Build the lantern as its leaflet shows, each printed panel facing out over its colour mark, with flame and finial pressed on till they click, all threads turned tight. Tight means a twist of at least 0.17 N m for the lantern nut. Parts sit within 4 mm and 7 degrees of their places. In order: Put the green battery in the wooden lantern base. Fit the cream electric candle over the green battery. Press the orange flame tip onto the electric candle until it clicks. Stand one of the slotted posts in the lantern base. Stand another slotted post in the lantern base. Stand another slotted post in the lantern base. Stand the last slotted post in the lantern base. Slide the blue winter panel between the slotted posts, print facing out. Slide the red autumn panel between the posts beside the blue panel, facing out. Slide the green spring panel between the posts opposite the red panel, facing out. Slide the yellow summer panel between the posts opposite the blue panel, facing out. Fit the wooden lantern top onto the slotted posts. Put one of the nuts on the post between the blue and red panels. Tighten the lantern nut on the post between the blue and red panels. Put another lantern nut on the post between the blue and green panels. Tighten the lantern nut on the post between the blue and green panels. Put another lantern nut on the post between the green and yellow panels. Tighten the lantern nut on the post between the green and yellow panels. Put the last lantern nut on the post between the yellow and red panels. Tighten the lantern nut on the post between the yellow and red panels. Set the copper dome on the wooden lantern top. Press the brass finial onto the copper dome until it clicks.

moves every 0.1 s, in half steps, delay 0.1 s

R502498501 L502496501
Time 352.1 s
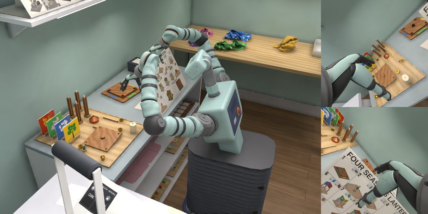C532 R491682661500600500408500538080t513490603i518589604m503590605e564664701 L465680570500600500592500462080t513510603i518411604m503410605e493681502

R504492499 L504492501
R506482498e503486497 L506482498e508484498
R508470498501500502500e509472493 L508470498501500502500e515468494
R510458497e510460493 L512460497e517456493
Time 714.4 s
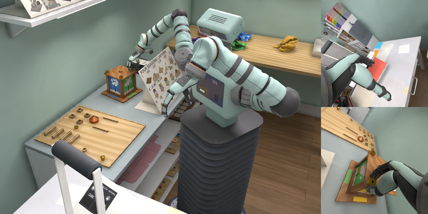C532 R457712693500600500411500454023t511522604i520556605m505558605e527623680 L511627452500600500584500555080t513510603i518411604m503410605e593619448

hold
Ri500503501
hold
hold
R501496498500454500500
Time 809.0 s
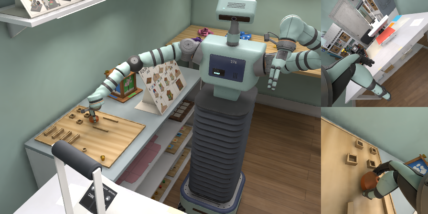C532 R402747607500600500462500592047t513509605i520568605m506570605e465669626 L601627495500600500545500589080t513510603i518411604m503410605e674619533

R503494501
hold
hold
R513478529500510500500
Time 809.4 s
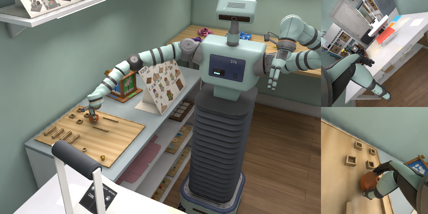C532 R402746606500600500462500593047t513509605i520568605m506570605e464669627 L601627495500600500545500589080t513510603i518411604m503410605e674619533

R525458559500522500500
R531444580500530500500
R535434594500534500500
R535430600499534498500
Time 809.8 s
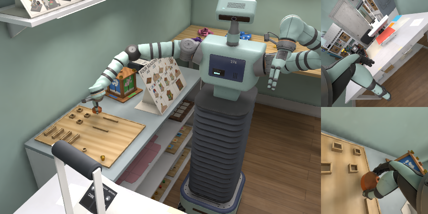C532 R407737619499600500478500598047t513509605i520568605m506570605e462659638 L601627495500600500545500589080t513510603i518411604m503410605e674619533

R535428598499534498500
R534428596501534497500
R534430596501532497500
R534432601501530497500
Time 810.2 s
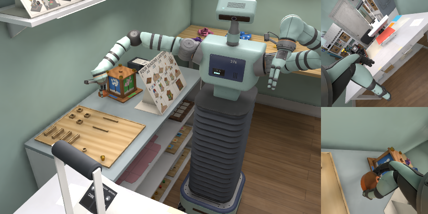C532 R413724638499600499500501600047t513509605i520568605m506570605e464646658 L601627495500600500545500589080t513510603i518411604m503410605e674619533

R534432602501530497500
R539438603502526499500
R541446604502522499500
R546456607499520498500
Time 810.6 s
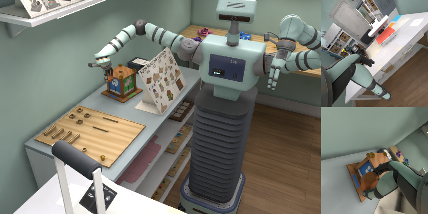C532 R422709663499600500522500597047t513509605i520568605m506570605e472637676 L601627495500600500545500589080t513510603i518411604m503410605e674619533

R550466605499520498500
R549478597502516499500e552480556
R546488581502512499500e546488547
R535504558499510498500
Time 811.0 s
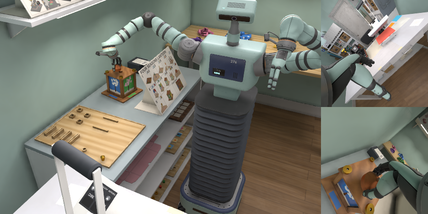C532 R430704682499600499534501594047t513509605i520568605m506570605e483630690 L601627495500600500545500589080t513510603i518411604m503410605e674619533

R521516535
R510512516502502499500
hold
hold
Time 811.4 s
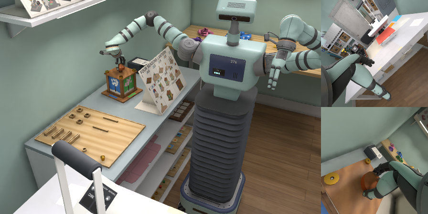C532 R435706690500600499538501592047t513509605i520568605m506570605e487630694 L601627495500600500545500589080t513510603i518411604m503410605e674619533

hold
R503498501501500496500
R502502499502500493500
R502506499
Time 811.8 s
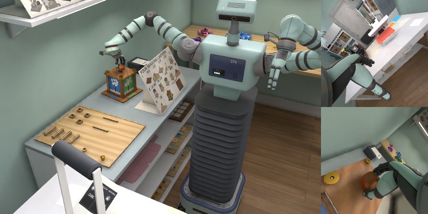C532 R435707690502600500538499592047t513509605i520568605m506570605e487630694 L601627495500600500545500589080t513510603i518411604m503410605e674619533

R502506499
R503504501
R503502501
R503502501
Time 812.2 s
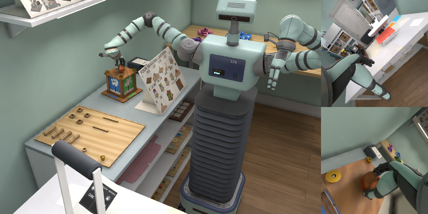C532 R435709690503600501538498592047t513509605i520568605m506570605e485631692 L601627495500600500545500589080t513510603i518411604m503410605e674619533

R503502501
hold
hold
hold
R503502501
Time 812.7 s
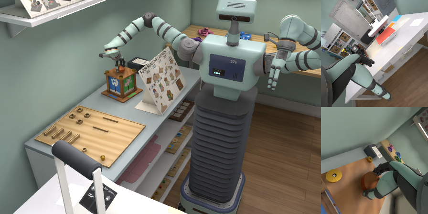C532 R435710690503600501538498592047t513509605i520568605m506570605e485631692 L601627495500600500545500589080t513510603i518411604m503410605e674619533

R503506501
R503506501
R503504501t500513499i499495500m499491499
Rt500504500i500498500m500497500
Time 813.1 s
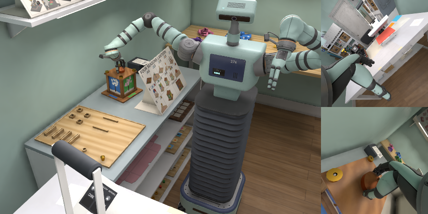C532 R435711690503600501538498592047t513509605i520568605m506570605e484631692 L601627495500600500545500589080t513510603i518411604m503410605e674619533

Rt500499500i500501500m500501500
Rt500499500i500501500
Rt500498500i500502500m500502500
Rt500498500i500502500m500502500
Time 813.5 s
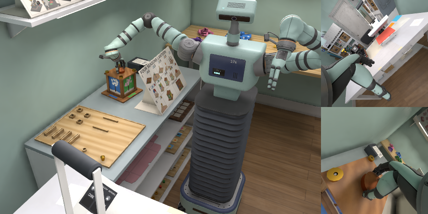C532 R435712690503600501538498592051t513507605i520570605m506572606e484631691 L601627495500600500545500589080t513510603i518411604m503410605e674619533

Rt500496500i500505500m500504500
Rm500503500
Rt500498500
hold
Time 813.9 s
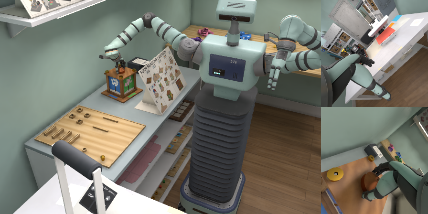C532 R435712690503600501538498592057t513504605i520574605m506575606e484631691 L601627495500600500545500589080t513510603i518411604m503410605e674619533

hold
hold
R503462501
R504430494t500503500i500497500m500497500
R514432461500490500500t500508500i500491500m500492500
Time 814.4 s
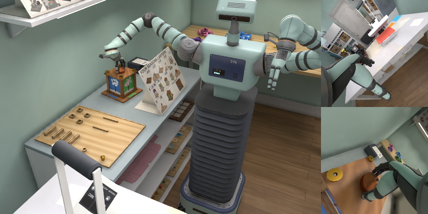C532 R435709690503600501538498592059t513504605i520575605m506575606e485630692 L601627495500600500545500589080t513510603i518411604m503410605e674619533

R519450423500478500500t500512500i500487500m500488500e504492501
R519470398500470500500t500501500i500499500m500498500
R516490384498462501500t500505500i500498500m500497499
R512504379500456500500t500500499i500498500m500497500
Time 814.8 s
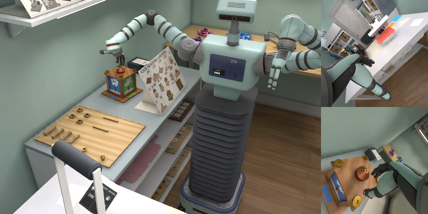C532 R438698676503600501524498597041t513512605i520565605m506566606e486628692 L601627495500600500545500589080t513510603i518411604m503410605e674619533

R509510380500452500500t500504500i500495500m500495500
R505516382498450501500t500501500i500499500m500499500
R505520384497448499500t500507499i499497499m500497499
R504524384497448499500t500502500i500498500m500499500
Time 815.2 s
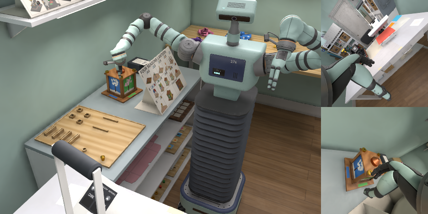C532 R439701649502600502489498599037t513514604i520564605m506564605e478631683 L601627494500600500545500589080t513510603i518411604m503410605e674619533

R499526384496446501500t500503500m500497500
R495528383496446501500t501508499i500495500m500495499
R495532383498446501500t500500501i500500501m499500500
R493534386498444501500t500498500i500501500m500501500e471532425
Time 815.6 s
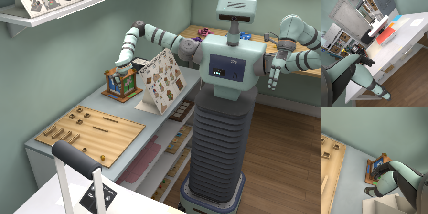C532 R438707624501600502451499587030t513518604i520561605m506561605e468638669 L601627495500600500545500589080t513510603i518411604m503410605e674619533

R492534386496444501500
R492532386496444501500t500498500
R492532386496446501500
R490534387496446501500
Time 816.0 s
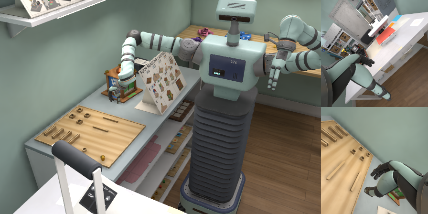C532 R436715598501600502420500560032t513517604i520562605m506562605e463645653 L601627495500600500545500589080t513510603i518411604m503410605e674619533

R490536387496446501500
R487534386496448501500
R487534386496448501500
R487532386496448501500
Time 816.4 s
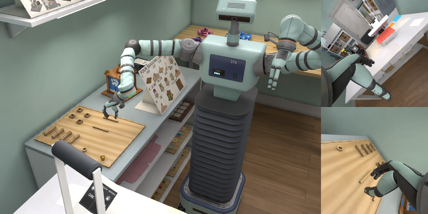C532 R434724573501600502403500524033t513517604i520562605m506562605e462654637 L601627495500600500545500589080t513510603i518411604m503410605e674619533

R486530388496450501500
R486530388496454501500
R488528388496456501500
R489522398497460503500
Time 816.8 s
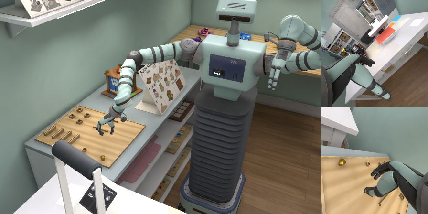C532 R430731548501600501401501488033t513517604i520562605m506562605e465663621 L601627495500600500545500589080t513510603i518411604m503410605e674619533

R490518412497468503500
R493520439496478501500
R496520465496486501500
R499512485
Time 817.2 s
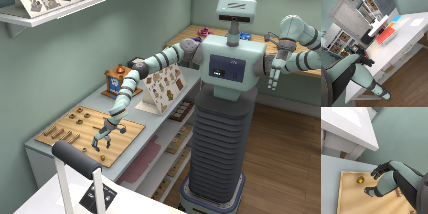C532 R428737529501600501407502464033t513517605i520562605m506562605e474671605 L601627494500600500545500589080t513510603i518411604m503410605e674619533

hold
R501498502
hold
hold
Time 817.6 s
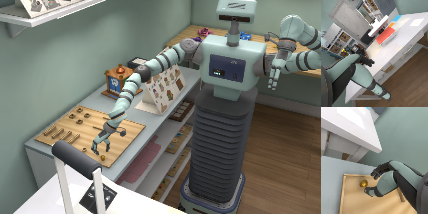C532 R428739527501600500408501462033t513517604i520562605m506562605e476673603 L601627495500600500545500589080t513510603i518411604m503410605e674619533

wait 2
R501496504
R502496506
hold
R501496504
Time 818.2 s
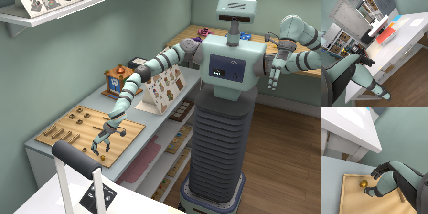C532 R428739527501600500408500462033t513517605i520562605m506562605e476673603 L601627495500600500545500589080t513510603i518411604m503410605e674619533

hold
hold
R501502497501500502500
R502508495
R503514497
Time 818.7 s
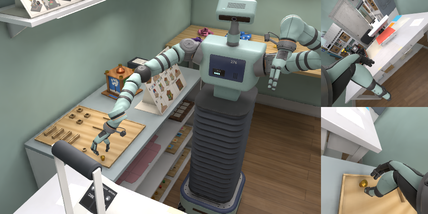C532 R428740526500600500408500462033t513517605i520562605m506562605e477674602 L601627495500600500545500589080t513510603i518411604m503410605e674619533

R503520501
R501520504
R501518504
R501512502
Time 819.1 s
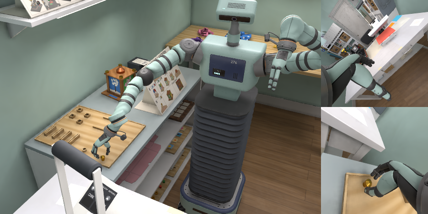C532 R428744526500600500408500462033t513517604i520562605m506562605e479677600 L601627494500600500545500589080t513510603i518411604m503410605e674619533

R503508501t500503500i500497500m500498500
R503504503t500505500i500495500m500495500
Rt500505500i500495500
Rt500505500i500495500m500495500
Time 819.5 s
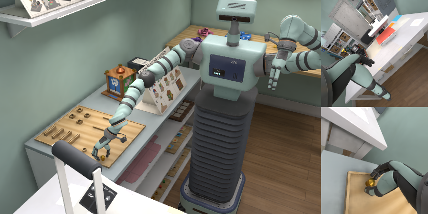C532 R428747525500600500408500462028t513519605i520560605m506560605e481679598 L601627494500600500545500589080t513510603i518411604m503410605e674619533

Rt500504500i500495500m500495500
Rt500504500i500495500m500495500
Rt500504500i500495500m500495500
Rt500499500m500501500
